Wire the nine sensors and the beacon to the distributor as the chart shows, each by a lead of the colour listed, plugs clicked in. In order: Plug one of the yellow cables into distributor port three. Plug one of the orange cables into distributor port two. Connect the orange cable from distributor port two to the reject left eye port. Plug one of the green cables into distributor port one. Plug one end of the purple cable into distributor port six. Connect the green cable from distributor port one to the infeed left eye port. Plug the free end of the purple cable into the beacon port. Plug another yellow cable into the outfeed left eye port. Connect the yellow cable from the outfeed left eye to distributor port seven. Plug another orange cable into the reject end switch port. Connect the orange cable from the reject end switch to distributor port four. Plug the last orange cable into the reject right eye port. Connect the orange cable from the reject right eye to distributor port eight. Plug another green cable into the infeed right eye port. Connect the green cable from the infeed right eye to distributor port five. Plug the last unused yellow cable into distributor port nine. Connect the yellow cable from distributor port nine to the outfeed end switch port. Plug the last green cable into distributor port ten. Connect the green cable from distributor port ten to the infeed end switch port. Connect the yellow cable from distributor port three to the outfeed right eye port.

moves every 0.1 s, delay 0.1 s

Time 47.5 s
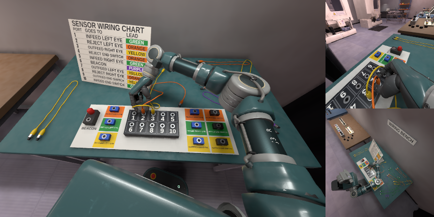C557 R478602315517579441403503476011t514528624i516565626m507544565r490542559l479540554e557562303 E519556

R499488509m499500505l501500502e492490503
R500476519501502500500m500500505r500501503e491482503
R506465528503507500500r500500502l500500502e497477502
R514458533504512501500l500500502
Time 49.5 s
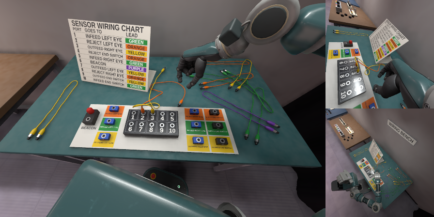C557 R519567320481596482433500574011t515528624i515566625m507543574r490540566l478539560e609529261 E519556

R499500499
hold
R498498499e500498500
R498493499e501494500
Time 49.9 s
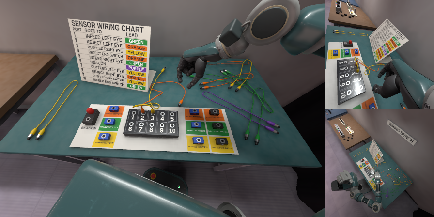C557 R519567320480596482433500574011t515528624i515566625m507543574r490540566l478539560e609529261 E519556

R499488499e501490500
R499485499e501486500
R499481499e500482500
R498477499e500479500
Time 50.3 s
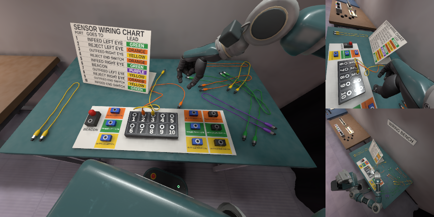C557 R519567320480596482433500574011t515528624i515566625m507543574r490540566l478539560e610529261 E519556

R498473500e500477500
R498472500e500476500
R499475499e500478499
R499478499e500481499
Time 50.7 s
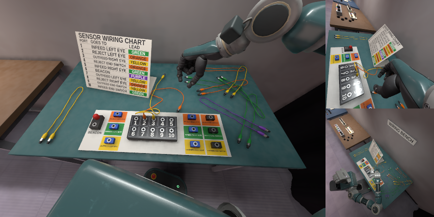C557 R519566320480596482433500574011t515528624i515566625m507543574r490540566l478539560e609529261 E519556

R499483500e501484500
R498480500e500481500
R498481499e501481500
R498480499e501481500
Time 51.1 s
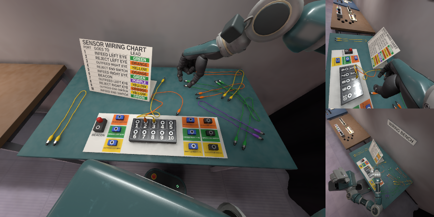C557 R519565320480596482433500574011t515528624i515566625m507543574r490540566l478539560e609528261 E519556

R499479499e501480500
R499478499e501479499
R498478499e500479500
R498477499e500479500
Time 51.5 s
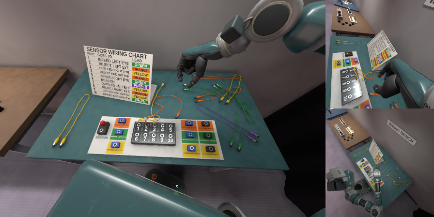C557 R519566320480596482433500574011t515528624i515566625m507543574r490540566l478539560e609529261 E519556

R498477499e500479500
R499478500e500479500
R499479500e501480500
R498478499e501479500
